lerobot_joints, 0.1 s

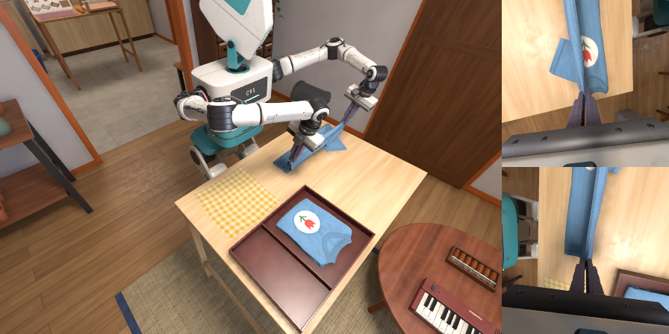R joints 113 11 -105 80 -55 89 -26, 422 -13 855, -21 0 -98, 98 1 -21, 5. L joints 122 59 -118 91 -68 101 -61, 420 375 854, -22 0 -97, -97 -1 22, 5. Torso joints 193. Base. Camera 806 -603 1504, -51 47 -72, 67 74 1
{"right_j1.pos": 112.5, "right_j2.pos": 10.6, "right_j3.pos": -104.8, "right_j4.pos": 80.4, "right_j5.pos": -55.1, "right_j6.pos": 89.1, "right_j7.pos": -25.7, "right_grip.pos": 4, "left_j1.pos": 121.8, "left_j2.pos": 59.0, "left_j3.pos": -117.8, "left_j4.pos": 90.8, "left_j5.pos": -68.2, "left_j6.pos": 101.4, "left_j7.pos": -60.9, "left_grip.pos": 4, "t1.pos": 192.9, "forward.pos": 0.0, "left.pos": 0.0, "turn_left.pos": 0.0}

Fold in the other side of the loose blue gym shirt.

{"right_j1.pos": 110.7, "right_j2.pos": 9.1, "right_j3.pos": -105.6, "right_j4.pos": 76.8, "right_j5.pos": -55.8, "right_j6.pos": 89.7, "right_j7.pos": -27.6, "right_grip.pos": 5, "left_j1.pos": 119.5, "left_j2.pos": 57.3, "left_j3.pos": -117.9, "left_j4.pos": 88.2, "left_j5.pos": -68.5, "left_j6.pos": 100.1, "left_j7.pos": -62.2, "left_grip.pos": 5, "t1.pos": 192.9, "forward.pos": -0.1, "left.pos": 0.1, "turn_left.pos": 0.0}
